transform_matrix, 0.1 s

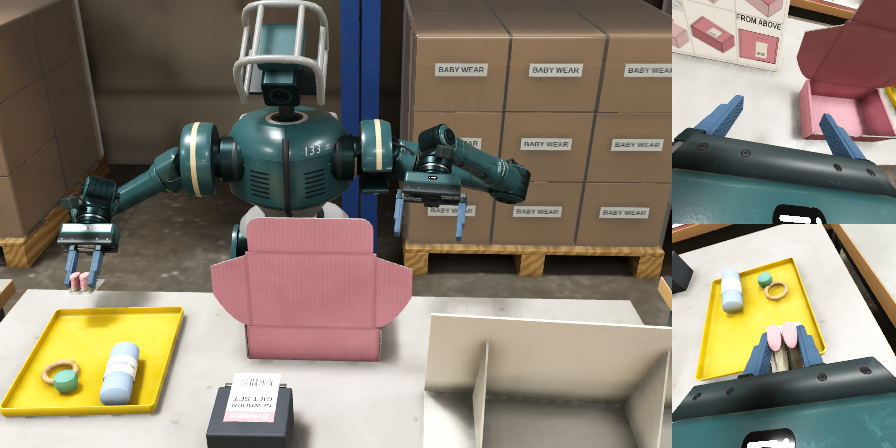R 453 -399 91, 83 -4 -56, -4 -100 1, 35. L 455 288 189, 79 -16 -59, -20 -98 0, 107. Base. Camera 1671 96 827, -89 1 -45, 2 100 -1
right matrix: 0.563 -0.040 0.825 0.453 -0.017 -0.999 -0.037 -0.399 0.826 0.007 -0.564 0.091; gripper: 0.035
left matrix: 0.574 -0.202 0.793 0.455 -0.118 -0.979 -0.164 0.288 0.810 0.001 -0.586 0.189; gripper: 0.107
base: 0.000 0.000 0.000

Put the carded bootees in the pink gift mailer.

right matrix: 0.579 -0.048 0.814 0.456 -0.020 -0.999 -0.045 -0.382 0.815 0.010 -0.579 0.094; gripper: 0.030
left matrix: 0.575 -0.202 0.793 0.455 -0.118 -0.979 -0.164 0.288 0.810 0.001 -0.587 0.189
